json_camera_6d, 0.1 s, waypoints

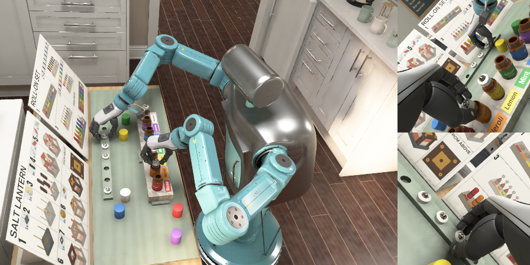R -347 12 1328, -19 73 65, -90 13 -41, 26, tips 15 26 124, 21 67 126, 4 67 126. L -139 89 1172, -20 70 68, 97 24 4, 20, tips 15 -28 124, 22 -61 125, 4 -63 125. Base. Camera 996, 13 -72 -68
{"right": {"position": [-0.347, 0.012, 1.328], "rotation": [0.388, 0.668, -0.635, -0.901, 0.131, -0.413], "gripper": 0.026, "thumb": [0.015, 0.026, 0.124], "index": [0.021, 0.067, 0.126], "middle": [0.004, 0.067, 0.126]}, "left": {"position": [-0.139, 0.089, 1.172], "rotation": [0.131, -0.671, 0.730, 0.971, 0.237, 0.044], "gripper": 0.020, "thumb": [0.015, -0.028, 0.124], "index": [0.022, -0.061, 0.125], "middle": [0.004, -0.063, 0.125]}, "base": [0.000, 0.000, 0.000]}

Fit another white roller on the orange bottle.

{"right": {"position": [-0.348, 0.012, 1.328], "rotation": [0.388, 0.668, -0.635, -0.901, 0.130, -0.413], "gripper": 0.017, "thumb": [0.015, 0.030, 0.124], "index": [0.021, 0.061, 0.126], "middle": [0.004, 0.061, 0.126]}, "left": {"position": [-0.139, 0.089, 1.172], "rotation": [0.130, -0.666, 0.734, 0.971, 0.235, 0.041], "gripper": 0.024, "thumb": [0.015, -0.024, 0.124], "index": [0.022, -0.066, 0.125], "middle": [0.004, -0.068, 0.125]}, "base": [0.000, 0.000, 0.000]}
